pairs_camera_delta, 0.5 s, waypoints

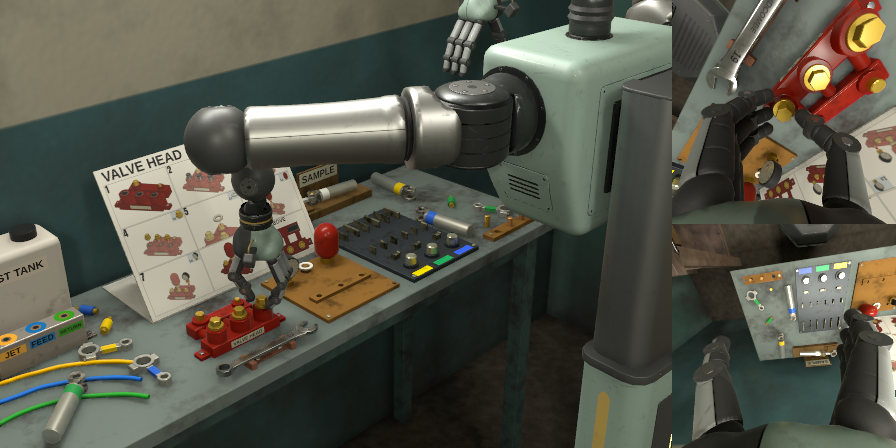R 299 -342 1788, 3 90 43, -77 30 -57, 126, tips 0 -75 145, 23 74 147, 0 74 147, -23 74 147. L -139 132 1605, 3 90 43, -99 -5 16, 25, tips 0 22 145, 23 -20 146, 0 -20 146, -23 -20 146. Base. Camera 873, -3 -90 -43

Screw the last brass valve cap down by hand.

R: position x=+0 y=+0 z=+0 rotation rx=+0.0 ry=+0.0 rz=+0.1 | L: position x=+1 y=+2 z=-1 rotation rx=-1.6 ry=-53.3 rz=-25.7 thumb thumb_x=+0 thumb_y=+0 thumb_z=+0 index index_x=+0 index_y=+0 index_z=+0 middle middle_x=+0 middle_y=+0 middle_z=+0 ring ring_x=+0 ring_y=+0 ring_z=+0 | base forward=+0 left=+0 turn_left=+0.0
